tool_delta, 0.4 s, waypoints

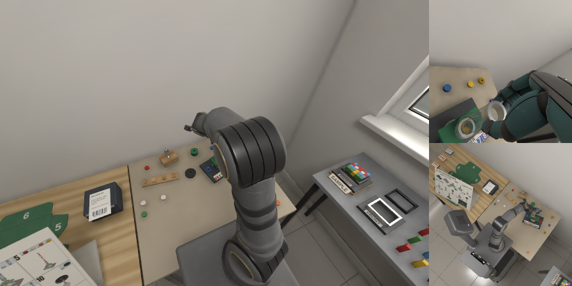R 9 555 519, 0 100 3, 52 -3 85, 24, tips 13 20 104, 18 58 105, 3 57 105. Base. Camera 749, 0 74 67, 100 0 0

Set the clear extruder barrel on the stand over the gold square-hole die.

R491519504500500500485t501519495i499488497m501493498 B500500500
